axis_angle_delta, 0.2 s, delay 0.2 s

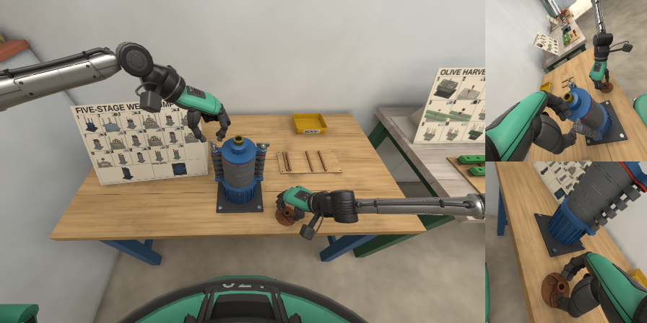R 349 -153 40, 0 0 -100, 76 65 0, 33, tips 14 23 124, 24 71 125, 7 71 125, -10 40 66, -22 39 59. L 445 82 297, -1 0 -100, -29 96 0, 26, tips 15 -26 124, 24 -67 126, 6 -68 125, -10 -40 66, -21 -39 59. Base. Head 0 49. Camera 97 0 625, 63 0 -78, 0 -100 0

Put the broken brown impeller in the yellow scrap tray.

right position: 0.0 0.0 -1.4; rotation: 0.01 -1.00 0.00 0.5; gripper: 2.5; thumb: 0.1 0.4 0.0; index: 0.0 -0.4 0.0; middle: 0.0 -0.5 0.0; ring: 0.0 0.1 0.0; little: 0.0 0.0 0.0
left position: -2.7 7.4 2.4; rotation: 0.01 0.00 1.00 21.0; gripper: 5.1; thumb: 0.0 1.5 0.0; index: 0.0 -1.5 0.0; middle: 0.0 -1.5 0.0; ring: 0.0 0.0 0.0; little: 0.0 0.0 0.0
base: 0.0 0.0 0.0
